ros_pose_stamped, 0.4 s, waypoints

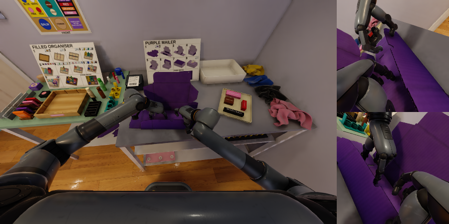R 482 -77 49, 15 9 -98, 85 50 17, 30, tips 17 15 108, 27 78 109, 6 44 75, -13 40 67. L 527 61 19, 17 -1 -98, -9 100 -3, 54, tips 15 1 125, 28 -94 126, 6 -44 70, -13 -41 62. Base. Head 0 53. Camera 121 -1 591, 61 0 -79, 0 -100 0
right_pose: {position: {x: 0.4819, y: -0.0765, z: 0.0488}, orientation: {x: 0.496, y: 0.864, z: 0.078, w: 0.041}}
right_gripper: {position: 0.0296}
right_thumb: {thumb_x: 0.0167, thumb_y: 0.0147, thumb_z: 0.1078}
right_index: {index_x: 0.0268, index_y: 0.0775, index_z: 0.1091}
right_middle: {middle_x: 0.0056, middle_y: 0.0441, middle_z: 0.0748}
right_ring: {ring_x: -0.0131, ring_y: 0.0399, ring_z: 0.0669}
left_pose: {position: {x: 0.5272, y: 0.0608, z: 0.0194}, orientation: {x: -0.046, y: 0.995, z: -0.011, w: 0.087}}
left_gripper: {position: 0.0535}
left_thumb: {thumb_x: 0.0147, thumb_y: 0.0010, thumb_z: 0.1245}
left_index: {index_x: 0.0279, index_y: -0.0942, index_z: 0.1261}
left_middle: {middle_x: 0.0056, middle_y: -0.0439, middle_z: 0.0696}
left_ring: {ring_x: -0.0133, ring_y: -0.0408, ring_z: 0.0619}
base: {forward: 0.0000, left: 0.0000, turn_left: 0.000}
head: {pan: 0.000, tilt: 0.919}

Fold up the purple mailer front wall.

right_pose: {position: {x: 0.4449, y: -0.0730, z: 0.0540}, orientation: {x: 0.494, y: 0.860, z: 0.112, w: 0.061}}
right_gripper: {position: 0.0294}
right_thumb: {thumb_x: 0.0158, thumb_y: 0.0143, thumb_z: 0.1073}
right_index: {index_x: 0.0267, index_y: 0.0777, index_z: 0.1091}
right_middle: {middle_x: 0.0056, middle_y: 0.0441, middle_z: 0.0749}
right_ring: {ring_x: -0.0131, ring_y: 0.0399, ring_z: 0.0670}
left_pose: {position: {x: 0.5261, y: 0.0659, z: 0.0043}, orientation: {x: -0.049, y: 0.995, z: -0.008, w: 0.081}}
left_gripper: {position: 0.0600}
left_thumb: {thumb_x: 0.0165, thumb_y: 0.0056, thumb_z: 0.1236}
left_index: {index_x: 0.0279, index_y: -0.0983, index_z: 0.1251}
left_middle: {middle_x: 0.0056, middle_y: -0.0439, middle_z: 0.0724}
left_ring: {ring_x: -0.0133, ring_y: -0.0405, ring_z: 0.0634}
base: {forward: 0.0000, left: 0.0000, turn_left: -0.001}
